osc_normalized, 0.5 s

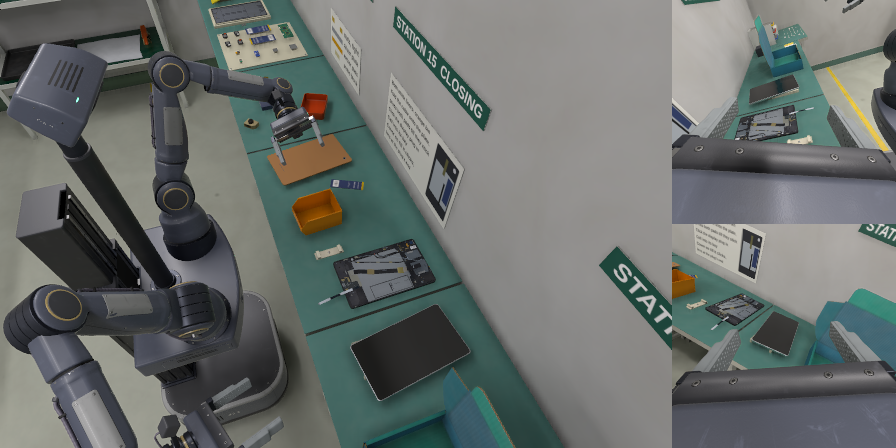R 189 -507 1096, 93 34 -17, 38 -83 40, 110. L 443 115 1095, 3 -98 -21, -93 5 -36, 110. Base. Camera 265 -738 1897, 19 58 -80, 95 -32 -1

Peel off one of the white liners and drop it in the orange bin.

[-0.001, 0.001, 0.000, 0.000, 0.000, 0.000, -1.00, -0.001, 0.001, 0.000, 0.000, 0.000, 0.000, -1.00, 0.097, -0.390, 0.002]
